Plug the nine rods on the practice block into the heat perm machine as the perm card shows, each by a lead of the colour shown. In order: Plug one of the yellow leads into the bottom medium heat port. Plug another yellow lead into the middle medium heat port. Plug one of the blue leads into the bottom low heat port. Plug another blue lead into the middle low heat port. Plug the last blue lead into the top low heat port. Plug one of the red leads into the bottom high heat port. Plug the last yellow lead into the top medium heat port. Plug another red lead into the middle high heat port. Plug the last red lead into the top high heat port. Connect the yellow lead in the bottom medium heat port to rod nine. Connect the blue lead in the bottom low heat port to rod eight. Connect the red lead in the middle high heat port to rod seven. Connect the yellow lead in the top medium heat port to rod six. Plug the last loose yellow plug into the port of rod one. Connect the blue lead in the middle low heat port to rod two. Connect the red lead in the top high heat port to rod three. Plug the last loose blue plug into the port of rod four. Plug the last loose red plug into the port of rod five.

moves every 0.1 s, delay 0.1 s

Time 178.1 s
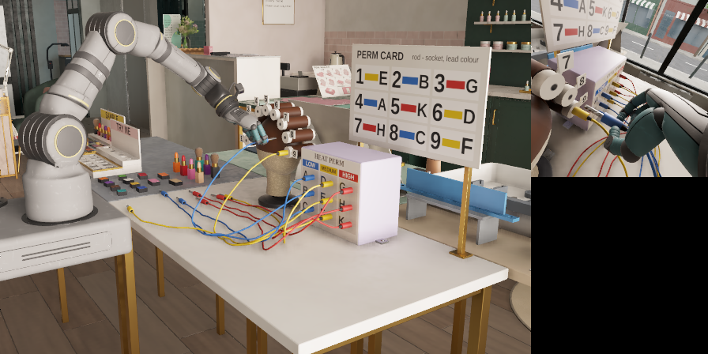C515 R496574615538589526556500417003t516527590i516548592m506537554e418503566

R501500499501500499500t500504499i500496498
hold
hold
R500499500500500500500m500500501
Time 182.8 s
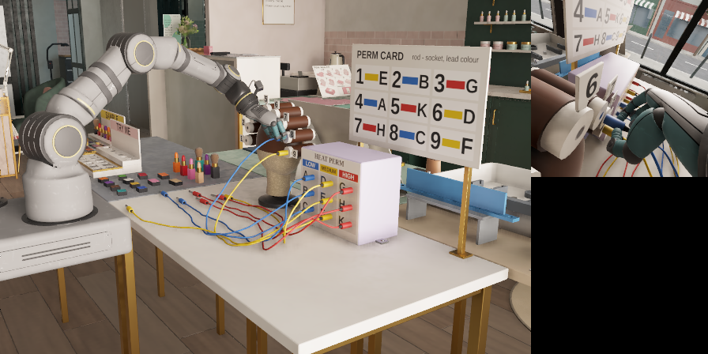C515 R508573624539588526555500417004t512527589i515551592m506537553e426514572

Rt501494501i499507499m500500505
Rt502497501i500504500m500498506
Rt502500501i500501500m500499506
Ri500499500m499500505
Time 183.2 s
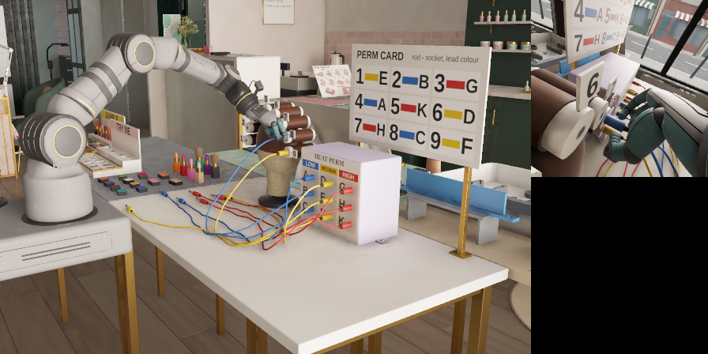C515 R508573624539588526556500417013t513522590i514557591m506537557e426514572

hold
hold
R493489495m500500501
R485481492500498500500
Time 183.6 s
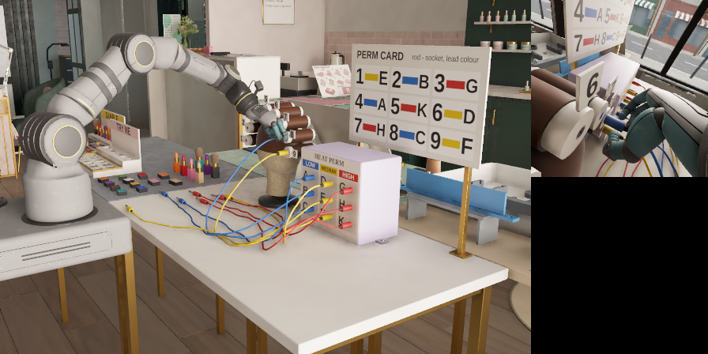C515 R508573624539588526556500417011t514523590i514557592m505536561e426514572

R476481494500492500500
R471490500500485499500
R469500506500480499500e476475484
R468506509500478499500
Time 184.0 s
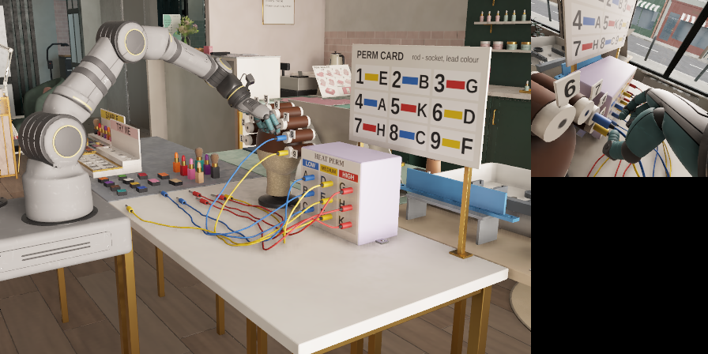C515 R502568622538588529561500421011t514523590i514557592m505536562e421506568

R468508510499477499500
R469510510499476499500
R470511510499476499500
R471512510500476499500
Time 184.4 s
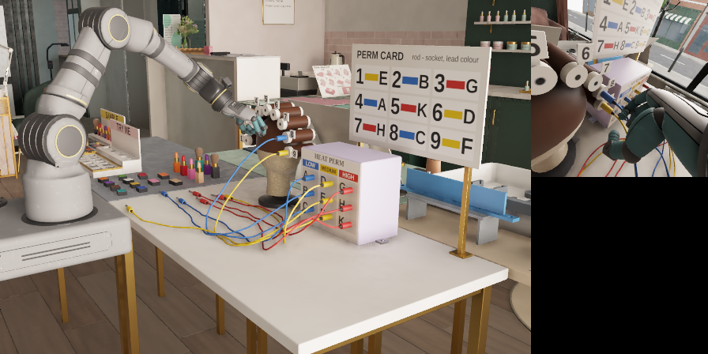C515 R491570626531588537580498439011t514523590i514557592m505536562e414500563

R472514510500476498500
R474516510500476498500
R476518509500476499500
R478520509500476499500
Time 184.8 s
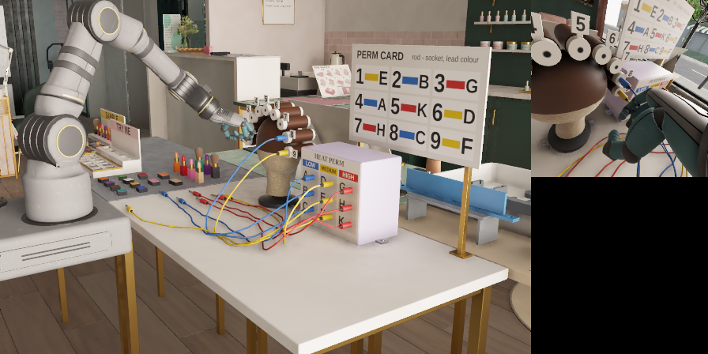C515 R481575630522587544593495463011t514523590i514557592m505536562e410496559

R480522509500476499500
R481525509500476499500
R483527509500476499500
R484529508500477499500
